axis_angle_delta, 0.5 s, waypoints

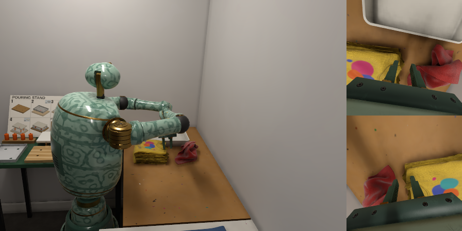R 506 7 114, 8 -4 -100, -89 46 -9, 32. L 576 131 112, 6 -6 -100, 87 -48 8, 32. Base. Camera -396 -1235 878, 56 75 -34, 81 -58 7

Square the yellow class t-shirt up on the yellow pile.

right position: -2.0 1.0 3.3; rotation: 0.37 0.93 -0.01 3.3; gripper: 2.2
left position: -2.1 1.1 3.3; rotation: 0.48 0.88 -0.01 3.4; gripper: 2.3
base: 0.0 0.0 0.0
